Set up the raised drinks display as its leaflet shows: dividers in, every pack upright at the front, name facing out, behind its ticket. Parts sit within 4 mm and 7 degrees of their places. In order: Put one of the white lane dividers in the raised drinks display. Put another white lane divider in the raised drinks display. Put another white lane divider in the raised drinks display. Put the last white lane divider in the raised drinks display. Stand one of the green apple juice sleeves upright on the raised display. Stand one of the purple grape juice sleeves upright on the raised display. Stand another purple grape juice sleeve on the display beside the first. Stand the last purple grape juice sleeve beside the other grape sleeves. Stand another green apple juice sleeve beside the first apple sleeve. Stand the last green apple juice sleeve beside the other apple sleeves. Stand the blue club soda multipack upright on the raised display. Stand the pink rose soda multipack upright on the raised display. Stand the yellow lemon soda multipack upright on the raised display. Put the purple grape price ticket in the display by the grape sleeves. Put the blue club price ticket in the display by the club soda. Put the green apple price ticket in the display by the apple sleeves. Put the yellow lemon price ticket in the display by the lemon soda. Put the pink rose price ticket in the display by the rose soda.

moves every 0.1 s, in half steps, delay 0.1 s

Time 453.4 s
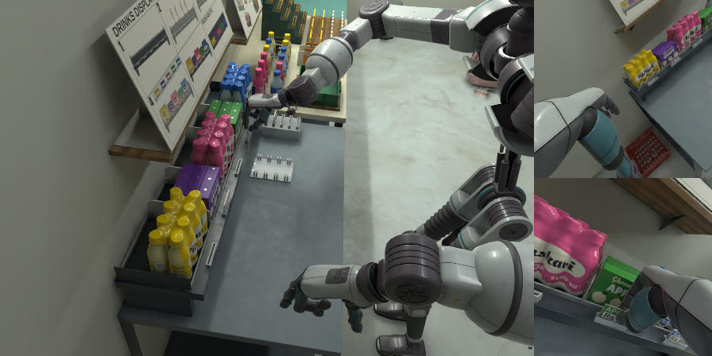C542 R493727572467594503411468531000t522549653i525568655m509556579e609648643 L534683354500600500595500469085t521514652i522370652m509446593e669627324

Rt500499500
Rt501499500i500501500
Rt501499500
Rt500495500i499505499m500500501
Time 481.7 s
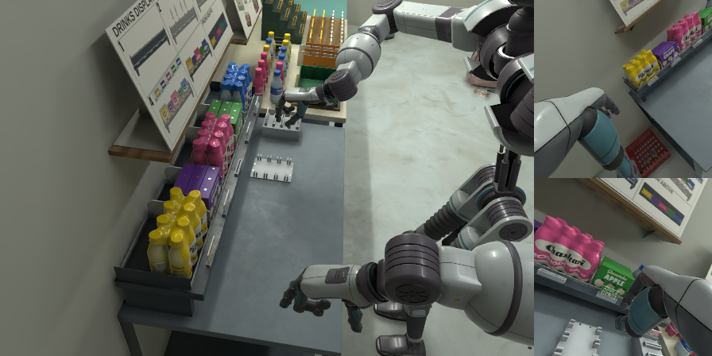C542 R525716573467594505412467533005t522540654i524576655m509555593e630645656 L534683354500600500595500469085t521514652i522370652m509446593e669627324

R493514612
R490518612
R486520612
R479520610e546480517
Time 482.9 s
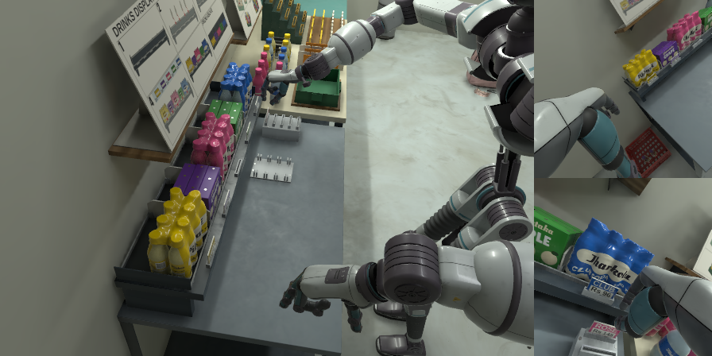C542 R511734630467594504411468533005t522540654i524576655m509555593e647642663 L534683354500600500595500469085t521514652i522370652m509446593e669627324

hold
hold
hold
hold
hold
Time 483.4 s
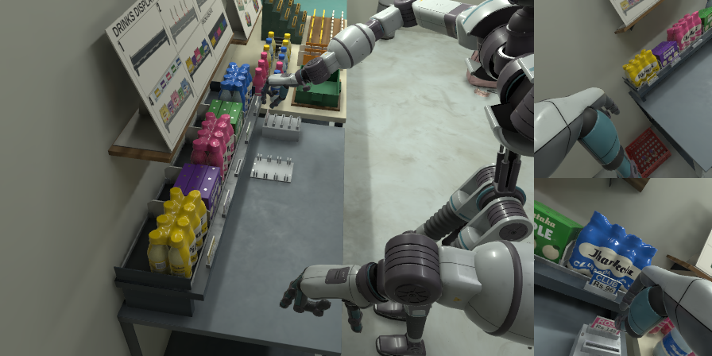C542 R511736630467594505412467533005t522540654i524576655m509555593e647643663 L534683354500600500595500469085t521514652i522370652m509446593e669627324

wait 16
R499520498501498502500
R500538497
R502546496e487518492
R499536498501500502500e488514494
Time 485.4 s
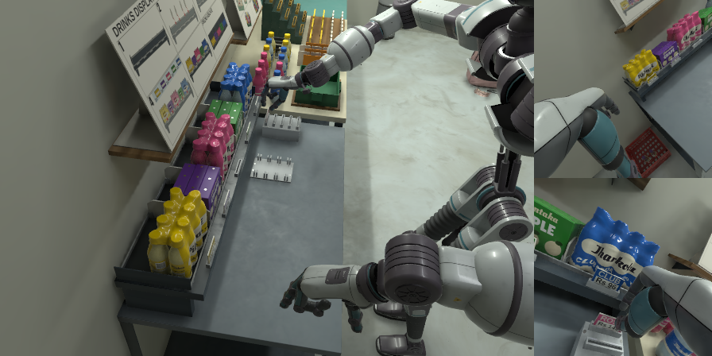C542 R511741629466594505411467532005t522540654i524576655m509555593e645646661 L534683354500600500595500469085t521514652i522370652m509446593e669627324

R500522500
hold
R500498500
hold
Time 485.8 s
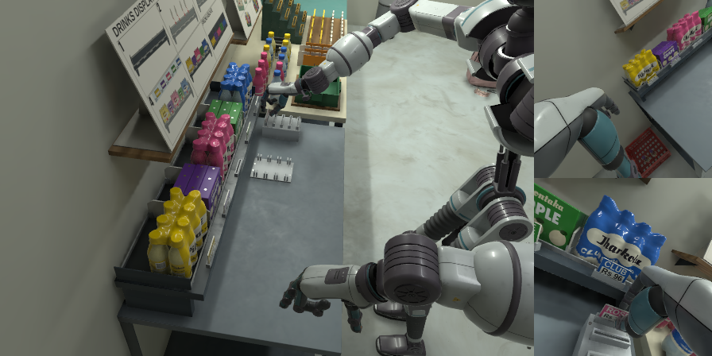C542 R511745629466594505412466532005t522540654i524576655m509555593e644647661 L534683354500600500595500469085t521514652i522370652m509446593e669627324

R500502500
hold
Rt500502500i500499500
Rt500505500i500495500
Rt500506500i500494500
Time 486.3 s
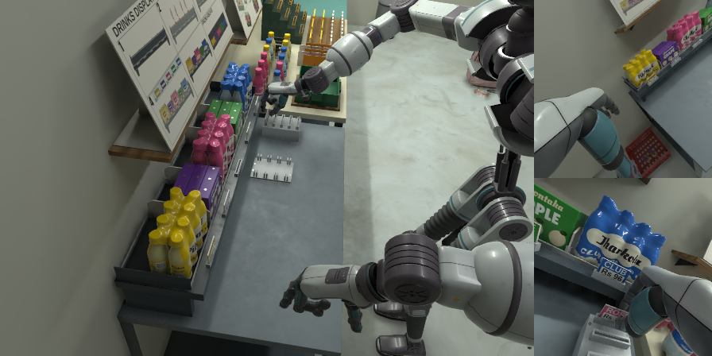C542 R511745629466594505412466532003t522542654i524575655m509555593e644647661 L534683354500600500595500469085t521514652i522370652m509446593e669627324

Rt500506500i501494500
Rt500506500i501494500
Rt500506500i501494500
Rt500503499i500496499
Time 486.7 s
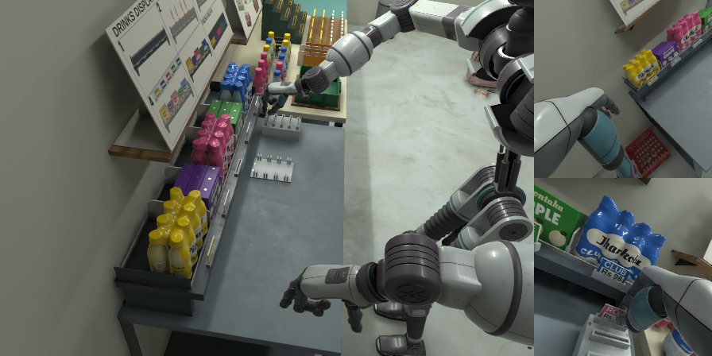C542 R511745629466594505412466532000t522548654i525569656m509555593e644647661 L534683354500600500595500469085t521514652i522370652m509446593e669627324

Rt500507497i501492497m500500498
Rt501511495i502489495m500499496
Rt501512495
Rt501513496i502489496m500500496
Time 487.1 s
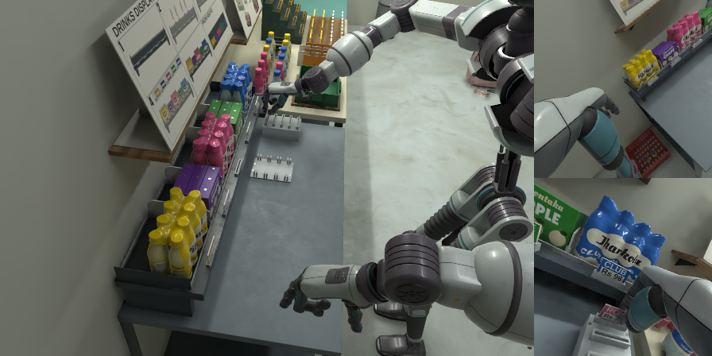C542 R511745629466594505412466532000t521549653i525567655m509554589e644647661 L534683354500600500595500469085t521514652i522370652m509446593e669627324

Rm500500496
Rt501512497m500500496
Rm500500496
hold
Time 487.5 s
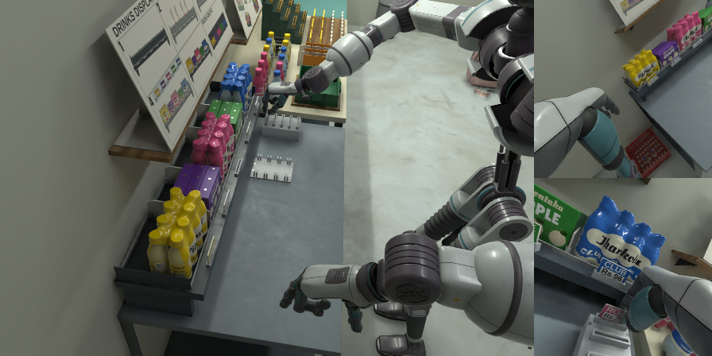C542 R511745629466594505412466532000t521549653i525568655m509554585e644647661 L534683354500600500595500469085t521514652i522370652m509446593e669627324

Ri502488496m500500496
hold
Rt502511496m500500497
Rm500501498
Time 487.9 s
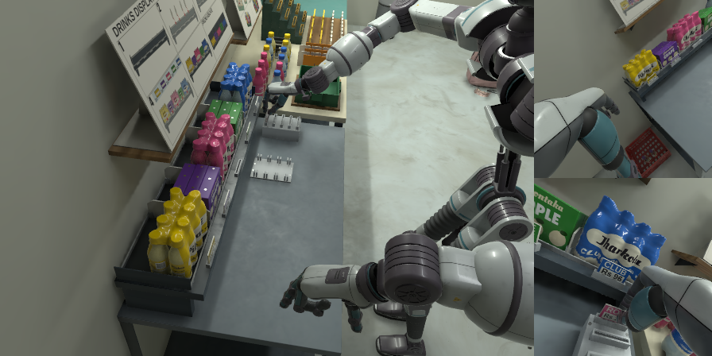C542 R511745629466594505412466532000t521549653i525567655m509554580e644647661 L534683354500600500595500469085t521514652i522370652m509446593e669627324

hold
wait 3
R500480500
R500458500
R500436497
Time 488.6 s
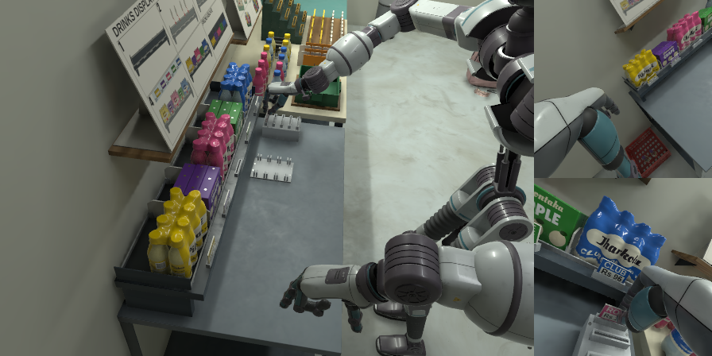C542 R511742629466594505412466532000t522549653i525567655m509555580e645645662 L534683354500600500595500469085t521514652i522370652m509446593e669627324

R504430488
R511442453497500500500e506476505
R520466420494500499500e493488500
R515480399e479504495
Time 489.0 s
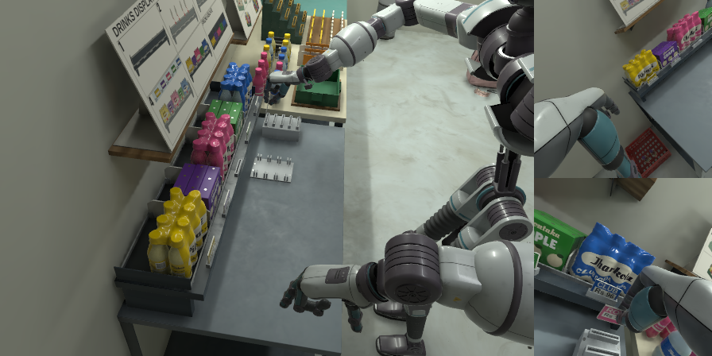C542 R513729623465594504412466533000t522549653i525567655m509555580e647641663 L534683354500600500595500469085t521514652i522370652m509446593e669627324

R509486394497500500500e466514490
R501484392496500501500e457516484
R496486393e449518479
R492486394497498500500e441518475
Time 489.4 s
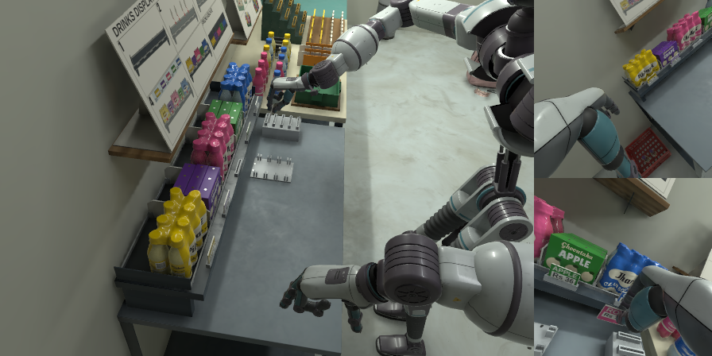C542 R515726600465594501412467534000t522549653i525567655m509555580e638644660 L534683354500600500595500469085t521514652i522370652m509446593e669627324

R489488393497498500500e436520471
R484486394497500500500e433522466
R483484395497500500500e429522462
R481486396497500500500e428522455
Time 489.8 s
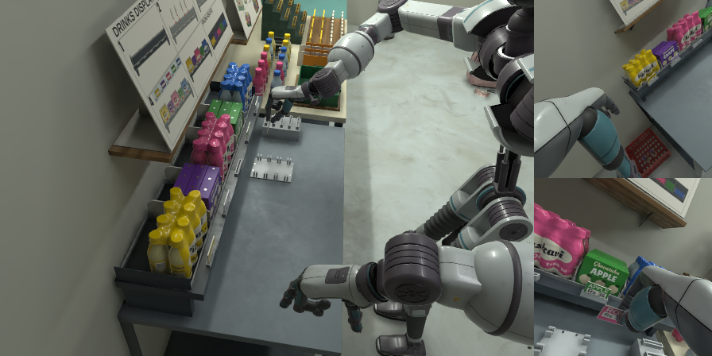C542 R512723577465594499412468534000t522549653i525567655m509555580e624649653 L534683354500600500595500469085t521514652i522370652m509446593e669627324

R478486396497500500500e427522451
R476486395e423520446
R474488396497498500500e426520442
R468486398e426520439
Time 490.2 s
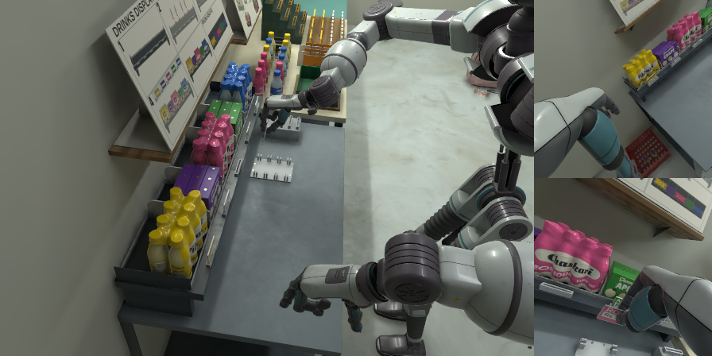C542 R508720555466594497411469534000t522549653i525567655m509555580e608653641 L534683354500600500595500469085t521514652i522370652m509446593e669627324

R463484401496500501500e427516434
R460488404e430516432
R453486411497500502500e436510430
R450496428e448510439
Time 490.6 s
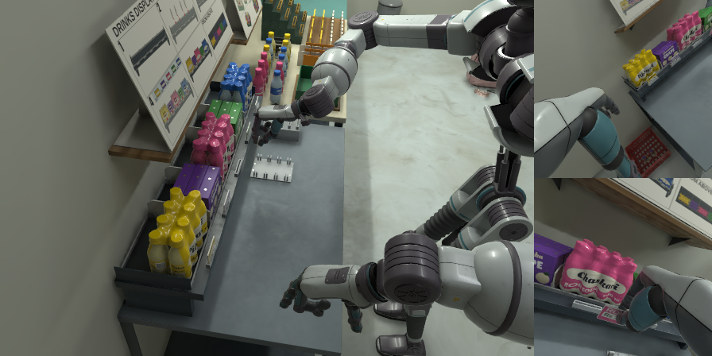C542 R499717534466594494411470535000t522549653i525567655m509555580e593656627 L534683354500600500595500469085t521514652i522370652m509446593e669627324

R451504451498500501500e461508451
R458514478
R466514497498498501500
R482514503
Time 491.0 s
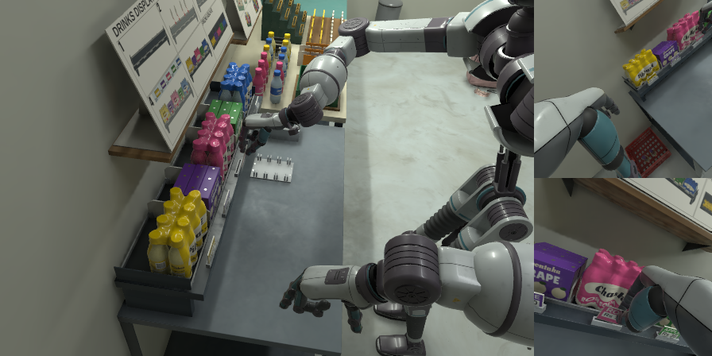C542 R489718525466594494411470535000t522549653i525567655m509555579e587658619 L534683353500600500595500469085t521514652i522370652m509446593e669627324

R495506503498500501500
hold
Rt503512496i501489496m500501499
R500500500
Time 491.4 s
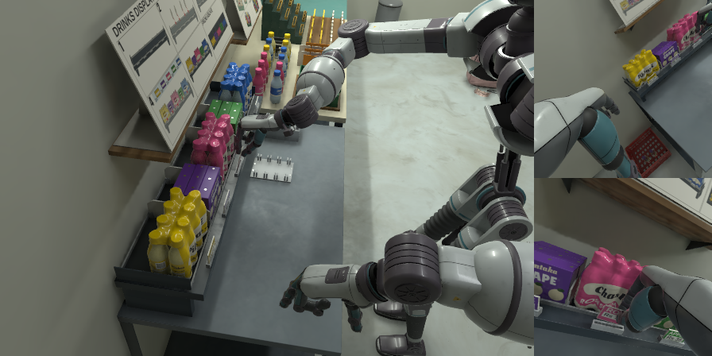C542 R488720525465594493411470535000t522549653i525567655m509555579e588659619 L534683354500600500595500469085t521514652i522370652m509446593e669627324

hold
R500500500
hold
hold
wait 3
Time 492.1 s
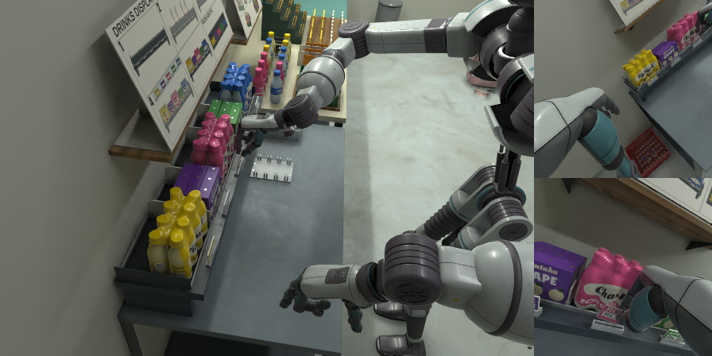C542 R488720525465593493411470535000t522549653i525567655m509556579e588659619 L534683354500600500595500469085t521514652i522370652m509446593e669627324

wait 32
R498510501500498500500
R497520502
R497522502
R498516501
R498510501502500499500
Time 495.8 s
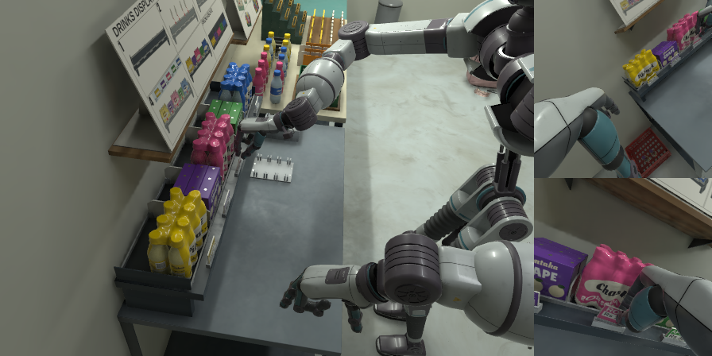C542 R487723526465594492411470534000t522549653i525567655m509556579e588661618 L534683354500600500595500469085t521514652i522370652m509446593e669627324

R500508503504500499500e493494497
R497506500504500499500
R497506500506500498500
R496506498509502499500
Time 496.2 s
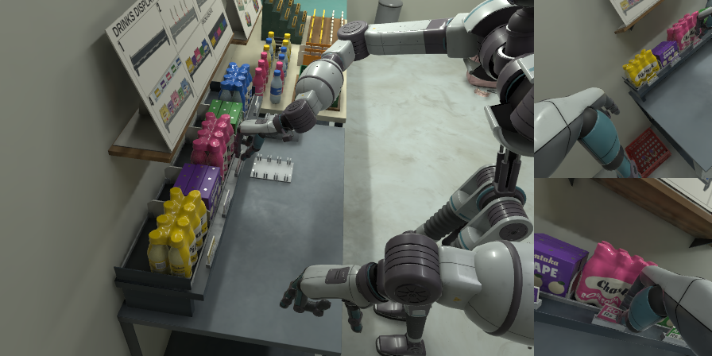C542 R487725525466594495411470533000t522549653i525567655m509556579e587660617 L534683354500600500595500469085t521514652i522370652m509446593e669627324

R496508498509502499500
R497508495507500500500
R495508496507500500500
R496508498507502500500
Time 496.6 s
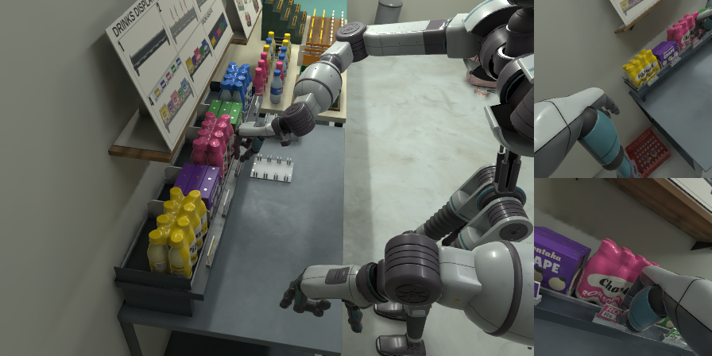C542 R486726525467594500411468532000t522549653i525567655m509556579e585660614 L534683354500600500595500469085t521514652i522370652m509446593e669627324

R496506498506502498500
R496506498
hold
hold
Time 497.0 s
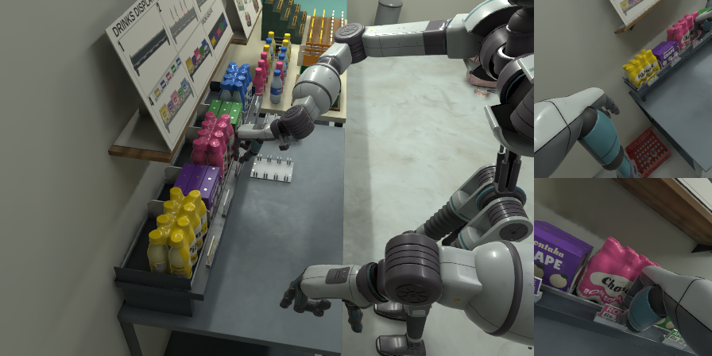C542 R486727525468595504411468532000t522549653i525567655m509556579e583660612 L534683354500600500595500469085t521514652i522370652m509446593e669627324

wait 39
Rt502510497i502490497
Rt501505499i501495499
Rt500499500i500500499
Ri500500499
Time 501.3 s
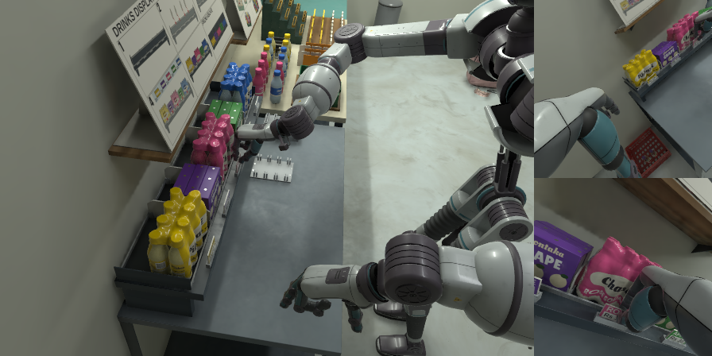C542 R486727525468595504411468532000t522549653i525568655m509556579e583660612 L534683354500600500595500469085t521514652i522370652m509446593e669627324

Rt500499500i500501500
Ri500501500
Rt500498500i499502500
Rt500494500i499506500m500499502
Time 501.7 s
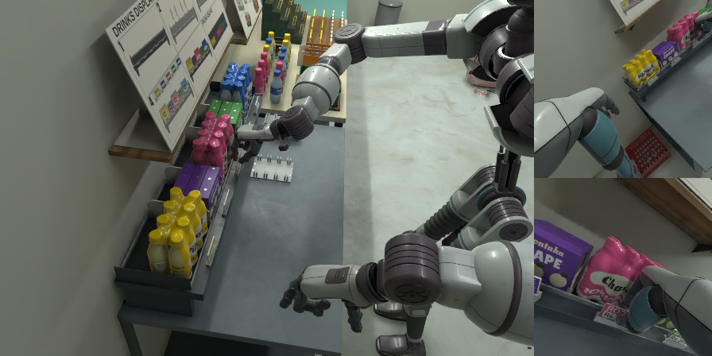C542 R486727525468595504411468532000t521547653i525569655m509556579e583660612 L534683354500600500595500469085t521514652i522370652m509446593e669627325

Rt500493500i499507500m500501505
Rt500495500i499504500m500500506
Rt500498500i500501500m500497507
Rm500498508
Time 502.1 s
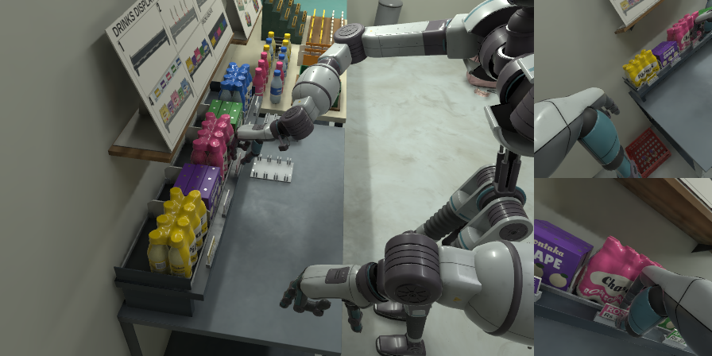C542 R486727525468595504411468532005t521541653i524576655m509556584e583660612 L534683354500600500595500469085t521514652i522370652m509446593e669627324

Rm500500505
Rm500502504
Rm500500503
hold
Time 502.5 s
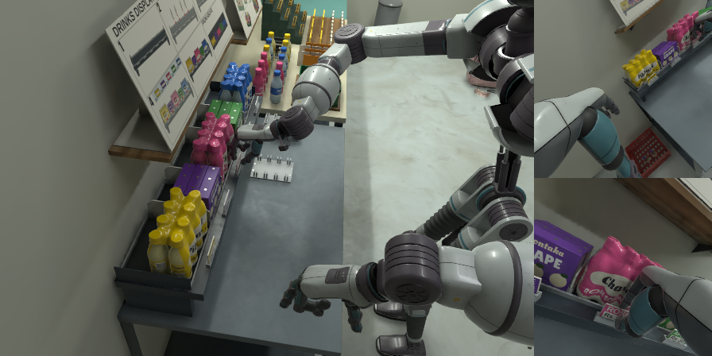C542 R486727525468595504411468532004t521541653i524575655m509555591e583660612 L534683354500600500595500469085t521514652i522370652m509446593e669627324

hold
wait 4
R502480499
R507458500e499476508
R524444500502496499500e503466522
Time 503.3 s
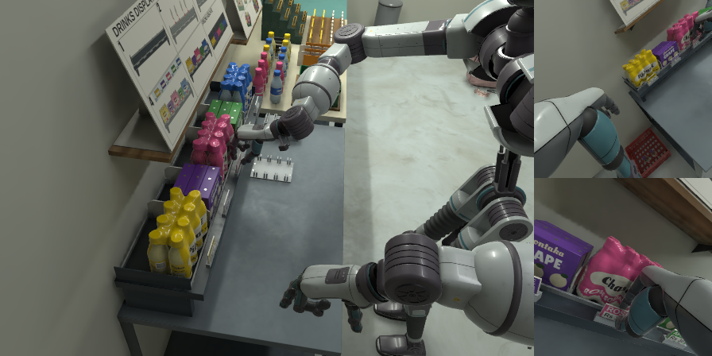C542 R486725524467594504411468532004t521541653i524575655m509554593e583658613 L534683354500600500595500469085t521514652i522370652m509446593e669627324

R542446500500494497500e511470529
R536470502e508484521
R513486501e503492508
R500502500
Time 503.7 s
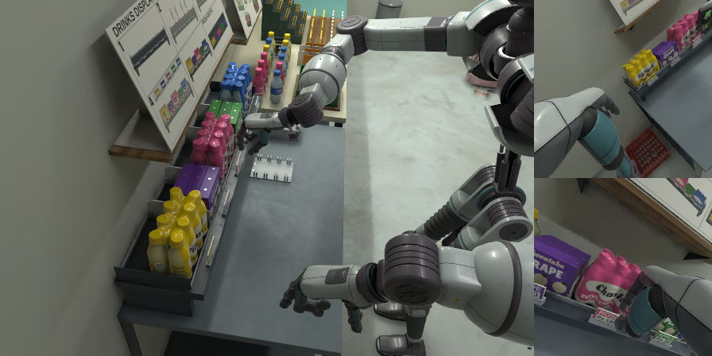C542 R493715525468595503410468529004t521541653i524575655m509554593e585654617 L534683354500600500595500469085t521514652i522370652m509446593e669627324

hold
hold
hold
hold
